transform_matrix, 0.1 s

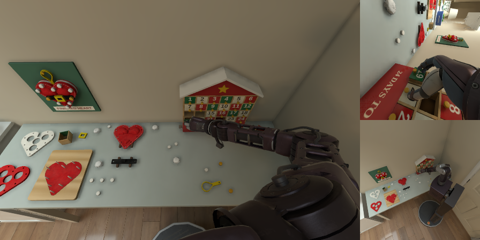R 512 -307 897, 70 -32 -63, 42 91 0, 60, tips 13 3 105, 20 76 106, 5 76 105, -9 34 55, -18 33 50. Base. Head -26 52. Camera 118 -36 1523, 56 -27 -79, -44 -90 0
matrix: -0.574 0.419 0.703 0.512 0.266 0.908 -0.324 -0.307 -0.774 0.001 -0.633 0.897; gripper: 0.060; thumb: 0.013 0.003 0.105; index: 0.020 0.076 0.106; middle: 0.005 0.076 0.105; ring: -0.009 0.034 0.055; little: -0.018 0.033 0.050
base: 0.000 0.000 0.000
head: -0.451 0.902

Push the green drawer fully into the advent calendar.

matrix: -0.573 0.420 0.703 0.522 0.267 0.907 -0.325 -0.312 -0.775 0.001 -0.632 0.897; middle: 0.005 0.075 0.105; little: -0.017 0.033 0.050
head: -0.449 0.901
